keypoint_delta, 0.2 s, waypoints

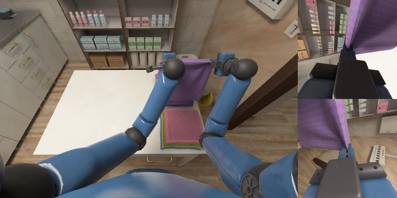R 330 416 526, 0 52 85, 0 -85 52, 8. L 86 415 526, 0 53 85, 0 85 -53, 6. Base. Head 0 55. Camera 1621, 0 82 58, 100 0 0

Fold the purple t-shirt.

R496500502502496503502504498 L496501502501496503501504498 B500500500
